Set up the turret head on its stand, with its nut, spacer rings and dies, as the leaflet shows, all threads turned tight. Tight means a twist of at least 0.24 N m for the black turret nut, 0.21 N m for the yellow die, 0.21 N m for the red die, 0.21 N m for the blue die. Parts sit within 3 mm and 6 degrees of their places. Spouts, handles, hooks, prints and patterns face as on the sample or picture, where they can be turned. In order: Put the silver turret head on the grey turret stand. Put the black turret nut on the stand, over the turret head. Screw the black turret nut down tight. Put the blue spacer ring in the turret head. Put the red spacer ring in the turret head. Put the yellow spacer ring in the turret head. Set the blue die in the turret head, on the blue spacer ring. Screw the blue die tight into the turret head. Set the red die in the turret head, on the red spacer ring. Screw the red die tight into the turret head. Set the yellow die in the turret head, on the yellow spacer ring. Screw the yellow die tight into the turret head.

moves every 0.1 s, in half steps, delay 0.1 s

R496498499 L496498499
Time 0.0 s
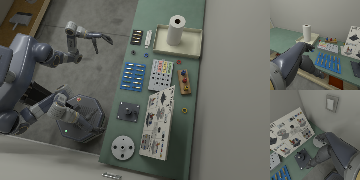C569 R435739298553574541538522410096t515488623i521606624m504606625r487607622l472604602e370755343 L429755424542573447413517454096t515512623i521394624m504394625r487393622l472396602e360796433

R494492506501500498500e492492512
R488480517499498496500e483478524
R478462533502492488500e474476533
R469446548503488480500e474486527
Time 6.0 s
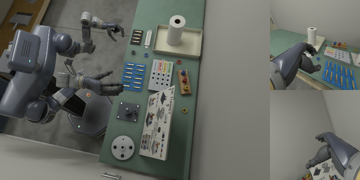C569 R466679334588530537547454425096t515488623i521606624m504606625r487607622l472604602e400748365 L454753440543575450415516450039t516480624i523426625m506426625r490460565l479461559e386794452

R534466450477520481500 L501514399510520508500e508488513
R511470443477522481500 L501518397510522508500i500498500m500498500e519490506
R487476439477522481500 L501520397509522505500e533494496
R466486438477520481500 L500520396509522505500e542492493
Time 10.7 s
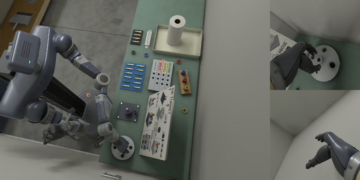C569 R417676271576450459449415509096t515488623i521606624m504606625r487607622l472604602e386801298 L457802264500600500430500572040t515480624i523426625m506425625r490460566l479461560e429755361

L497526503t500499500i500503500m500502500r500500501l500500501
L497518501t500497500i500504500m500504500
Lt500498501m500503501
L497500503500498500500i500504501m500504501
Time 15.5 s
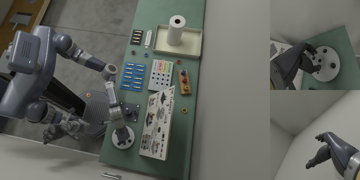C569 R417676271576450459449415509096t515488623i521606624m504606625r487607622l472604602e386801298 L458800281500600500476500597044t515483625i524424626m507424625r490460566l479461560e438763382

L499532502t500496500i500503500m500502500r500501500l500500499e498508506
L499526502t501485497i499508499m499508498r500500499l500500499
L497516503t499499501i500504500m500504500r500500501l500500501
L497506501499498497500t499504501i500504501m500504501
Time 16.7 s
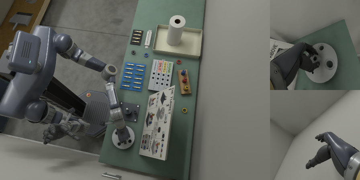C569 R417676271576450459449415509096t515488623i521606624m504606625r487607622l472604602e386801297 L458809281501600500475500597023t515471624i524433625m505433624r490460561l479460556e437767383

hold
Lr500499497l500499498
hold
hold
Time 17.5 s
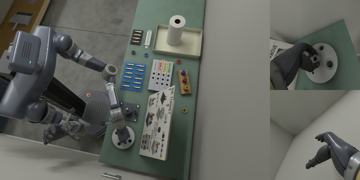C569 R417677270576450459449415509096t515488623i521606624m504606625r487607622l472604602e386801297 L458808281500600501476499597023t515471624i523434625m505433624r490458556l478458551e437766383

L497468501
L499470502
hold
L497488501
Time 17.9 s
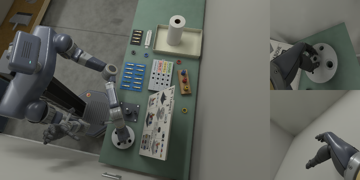C569 R417676271576450459449415509096t515488623i521606624m504606625r487607622l472604602e386801297 L458803281500600500476500597023t514471624i523434625m505433624r490457556l478458551e438765383

hold
hold
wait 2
L499482504
L498472506
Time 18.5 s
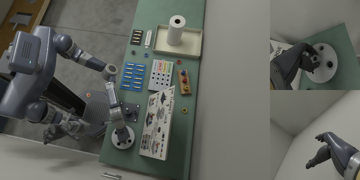C569 R417676270576450459449415509096t515488623i521606624m504606625r487607622l472604602e386801297 L458803281500600500476500597023t514471624i523434625m505433624r490457556l478458551e438764382

L498462506498506499500
L497460509500514500500
L499452515500522500500
L503446522500528500500
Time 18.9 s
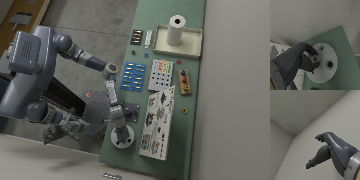C569 R417676270576450459449415509096t515488623i521606624m504606625r487607622l472604602e386801297 L458796282500600500483500599023t514471624i523434625m505433624r490457556l478458551e439762383

L504442531500532500500
L505444540500534500500
L506444544500536500500e515472518
L507446549500536500500
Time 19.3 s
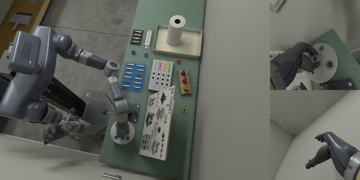C569 R417677271576450459449415509096t515488623i521606624m504606625r487607622l472604602e386801297 L459785289500600500508500600023t514471624i523434625m505433624r490457556l478458551e442758385

L506450551500536500500
L507454553500536500500
L508460556500534500500
L509464560502534501500
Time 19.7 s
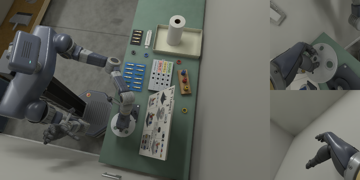C569 R417676271576450459449415509096t515488623i521606624m504606625r487607622l472604602e386801297 L461776300501600499535500594023t514471624i523434625m505433624r490457556l478458551e445753389

L508470562502536501500
L508478564500536500500
L510488565500536500500
L510498565500534500500e508490520
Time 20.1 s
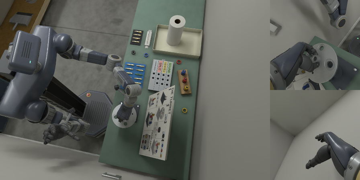C569 R417676271576450459449415509096t515488623i521606624m504606625r487607622l472604602e386801297 L464771313500600499559500580023t514471624i523434625m505433624r490457556l478458551e447751393

L506510557500532500500e506494519
L505522546502530501500
L504526531502526501500
L500526519502520501500
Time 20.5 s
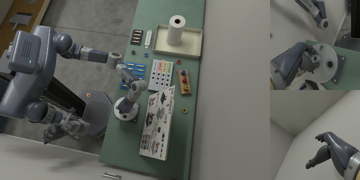C569 R417676271576450459449415509096t515488623i521606624m504606625r487607622l472604602e386801297 L466776325500600500577500564023t514471624i523434625m505433624r490457556l478458551e448751397

L497522509500514500500
L497514503501508498500
L497504503501504498500
hold
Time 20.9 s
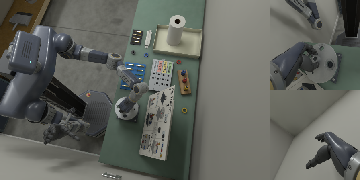C569 R417676271576450459449415509096t515488623i521606624m504606625r487607622l472604602e386801297 L466781326500600500583500556023t514471624i523434625m505433624r490457556l478458551e447752396

hold
hold
hold
hold
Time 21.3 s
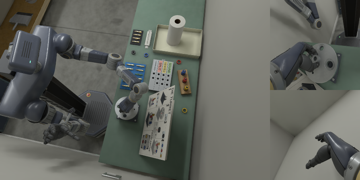C569 R417676271576450459449415509096t515488623i521606624m504606625r487607622l472604602e386801297 L466781326500600500583500556023t514471624i523434625m505433624r490457556l478458551e447752396

L496492499
hold
hold
hold
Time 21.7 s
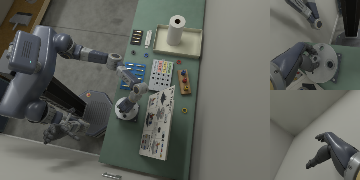C569 R417676271576450459449415509096t515488623i521606624m504606625r487607622l472604602e386801297 L466781326500600500583500556023t514471624i523434625m505433624r490457556l478458551e447752396

L497498503
L498504506497500501500
L498506506
L497506503
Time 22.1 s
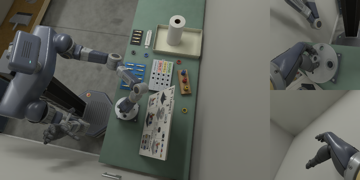C569 R417676271576450459449415509096t515488623i521606624m504606625r487607622l472604602e386801297 L466783326500600499583501556023t514471624i523434625m505433624r490457556l478458551e447753396

L497508501
L497510501
L497514503
L497520503
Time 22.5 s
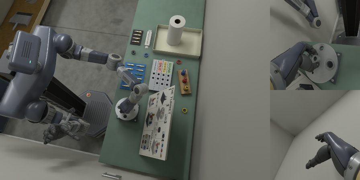C569 R417676271576450459449415509096t515488623i521606624m504606625r487607622l472604602e386801297 L466786326500600499583501556023t514471624i523434625m505433624r490457556l478458551e446755397

L497522501
L497522501
L497516503
L495512502
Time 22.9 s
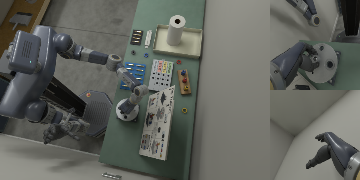C569 R417676271576450459449415509096t515488623i521606624m504606625r487607622l472604602e386801297 L466792326500600499583501556023t514471624i523434625m505433625r490457556l478458551e445758397

L496508501
L497504501
hold
hold
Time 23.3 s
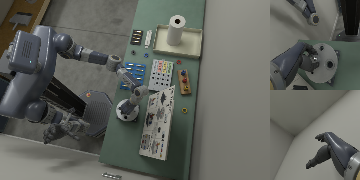C569 R417676271576450459449415509096t515488623i521606624m504606625r487607622l472604602e386801297 L466795326500600499583501556023t514471624i523434625m505433624r490457556l478458551e445760397

hold
L497500501498498499500t503470488i498516495m501514495
Lt501489497i499506498m501505498
Lt500501500i500499500m500499500
Lt500502500i500498500m499498500
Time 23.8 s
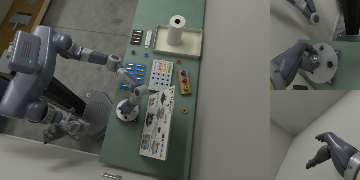C569 R417676271576450459449415509096t515488623i521606624m504606625r487607622l472604602e386801297 L466795326500600498582501557024t514472624i523433625m505433625r490457556l478458551e445760397

Lt500502500i500497500m499497500
Lt500503500i500496500m500496500
L497500503t501508500i500493500m501494500r500500503l500502504
L497498503t501507500i500496500m501497500r500501504l500501503
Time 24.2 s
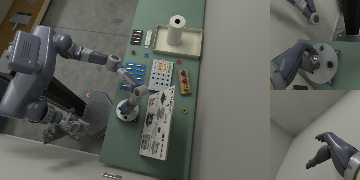C569 R417676271576450459449415509096t515488623i521606624m504606625r487607622l472604602e386801298 L466795326500600498582501557031t514475624i523430625m504429625r490457556l478458551e445760397

L497494501t501504500m501499500r500502507l501502505
L499486502r500501504l501501503
L497470501m501500500r500500504e509478499
L497454501r500500502l500500502
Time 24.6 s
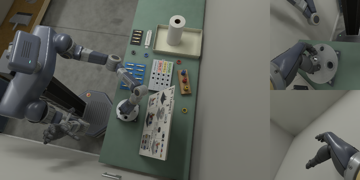C569 R417676271576450459449415509096t515488623i521606624m504606625r487607622l472604602e386801298 L466794326500600498582501557041t515481624i523426625m506426625r490459562l478461556e445760397

L497452503r500500502
L497462503500502500500r500500502l500500502
L497478501
Lr500501501l501500502
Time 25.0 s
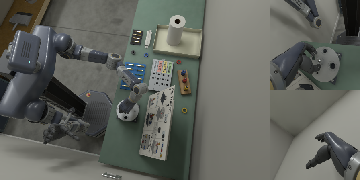C569 R417676271576450459449415509096t515488623i521606624m504606625r487607622l472604602e385801298 L466785326500600498583501556041t515481624i523426625m506426625r490459565l478461558e446755397

hold
hold
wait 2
L499500504
hold
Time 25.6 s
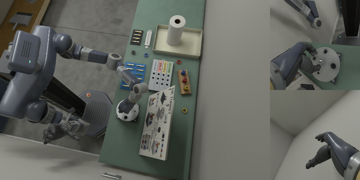C569 R417676271576450459449415509096t515488623i521606624m504606625r487607622l472604602e386801298 L466784326500600499583501556041t515481624i523426625m506426625r490460566l479461560e447754397

L499500502
hold
hold
L497490514501496498500t500503500i500496500m500496500
L498482529499494496500
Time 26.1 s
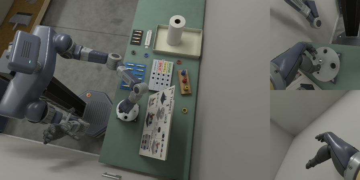C569 R417676271576450459449415509096t515488623i521606624m504606625r487607622l472604602e386801298 L466784327500600499583501556041t515481624i523426625m506426625r490460566l479461560e447754397

L500486555496488488500
L501496578493480483500
L502502594492474480500
L502508600492472480500e469548608
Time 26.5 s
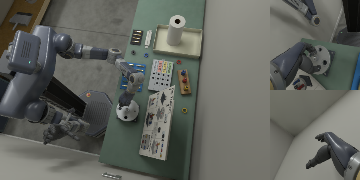C569 R417676271576450459449415509096t515488623i521606624m504606625r487607622l472604602e385801298 L467782340511599496575495566047t514484624i523422625m506422625r490460566l479461560e446760410

L501512602491472482500
L501514602491472484500
L504514601490472486500
L504514601491474489500
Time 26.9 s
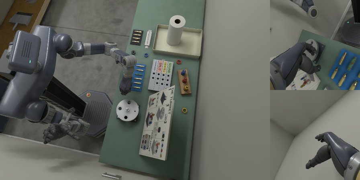C569 R417676271576450459449415509096t515488623i521606624m504606625r487607622l472604602e386801297 L468785363526596493557491582047t515484624i523422625m506422625r490460566l479461560e436772433

L504516601491474490500
L505516601491474495500e427536551
L505514601492472499500
L505514601492472504500
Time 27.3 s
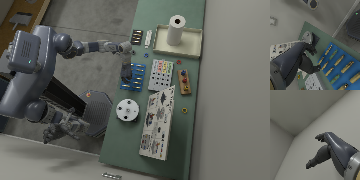C569 R417676271576450459449415509096t515488623i521606624m504606625r487607622l472604602e386801297 L470788385533594492538495592047t515484624i523422625m506422625r490460566l479461560e419783446

L508516600494474506500
L508516600495474509500
L506514599496472511500e463496534
L508514600495472515500e468482544
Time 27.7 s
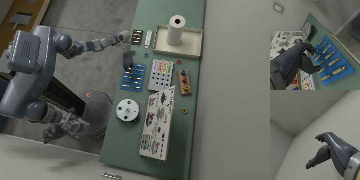C569 R417676271576450459449415509096t515488623i521606624m504606625r487607622l472604602e386801298 L471792408529595493518502598047t515484624i523422625m506422625r490460566l479461560e407787451

L508514600496472518500e479480537
L509514598500472519500e489480526
L509516596501472522500e493470532
L510518594503474522500e493462538
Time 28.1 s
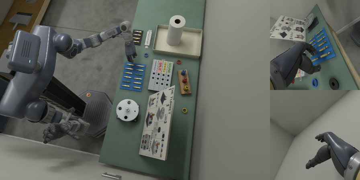C569 R417676271576450459449415510096t515488623i521606624m504606625r487607622l472604602e386801298 L473796430517598496496505600047t515484624i523422625m506422625r490460566l479461560e401784459

L507522585504476520500e498468529
L506524570504478518500e504478518
L503524546504484512500
L502520524502492507500
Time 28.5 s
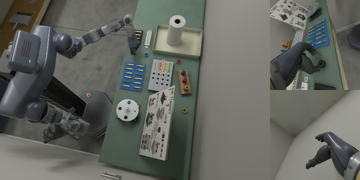C569 R417676271576450459449415510096t515488623i521606624m504606625r487607622l472604602e386801297 L474801448502600499478501598047t515484624i523422625m506422625r490460566l479461560e401777466

L499512510501496503500
L497502501
hold
hold
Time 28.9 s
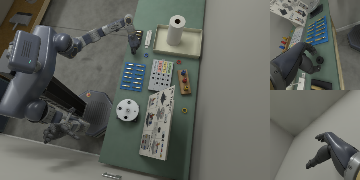C569 R417676271576450459449415509096t515488623i521606624m504606625r487607622l472604602e386801297 L474804451500600500475500597047t515484624i523422625m506422625r490460566l479461560e401777466

L499498497
hold
L499498496
hold
L498496495
hold
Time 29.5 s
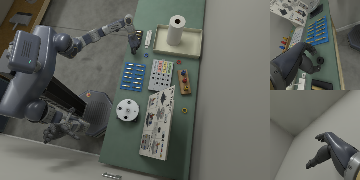C569 R417676271576450459449415509096t515488623i521606624m504606625r487607622l472604602e386801297 L475804450500600500475500597047t515484624i523422625m506422625r490460566l479461560e401777466

hold
hold
L500514500t501498500
L500528500t501491500i500503500m500503500r500500499l500500499
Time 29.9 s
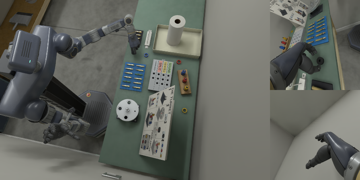C569 R417676271576450459449415509096t515488623i521606624m504606625r487607622l472604602e386801297 L475804450500600500475500597047t515484624i523422625m506422625r490460566l479461560e401777466

L498532499t500498500r500500501l501500500
L498528499t500494500i500504500m500503500r500500499l500500499
L498520499t501481496i499510499m500510498r500499498l500500498
L498514499t500497500i500504500m500504500r500499500l500500501
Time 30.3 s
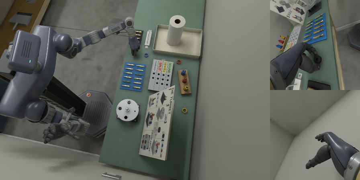C569 R417676271576450459449415509096t515488623i521606624m504606625r487607622l472604602e386801297 L475811450500600500475500597037t515477624i523426625m506426625r490460565l479461559e400779464

L496508499t500503501i500500501m500500501r500500501l500500501
L496504499502498501500t501489497i500506499m500506499r500501500l501500500
L498500499t503470489i499515496m499514495r500500497l501500497
L498498499500502500500t504460482i498521493m499520492
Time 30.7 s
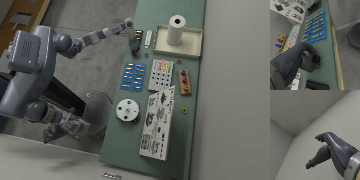C569 R417676271576450459449415509096t515488623i521606624m504606625r487607622l472604602e386801297 L475813450500600500475500597028t516472623i523430625m506429625r490460565l479461559e400780463

Lt503467486i498518495m499518493r500500497l501500497
Lt502474491i498514496m500515495r500500497
Lt502479493i498512497m500513496l500500498
Lt502481494i499510498m500511497r500500497l500500498
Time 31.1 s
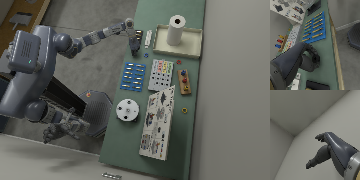C569 R417676271576450459449415509096t515488623i521606624m504606625r487607622l472604602e386801297 L475813450500600500476500597026t515471624i524431625m506430625r490460561l479461555e400780464

Lt501484495i499508498m500509497l500500498
Lt501486496i499507498m500508497r500499497l500499498
Lt501488497i499506499m500507498l500499498
hold
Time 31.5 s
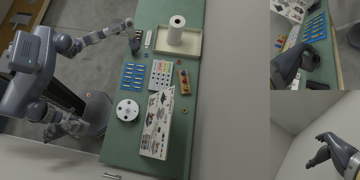C569 R417676271576450459449415509096t515488623i521606624m504606625r487607622l472604602e386801297 L475813450500600500476500597027t515472624i524431625m506430625r490460558l479460553e400780464

Lt501486496r500499499l500499499
Lt501485496m500508498
hold
Li499507498r499499499l500499499
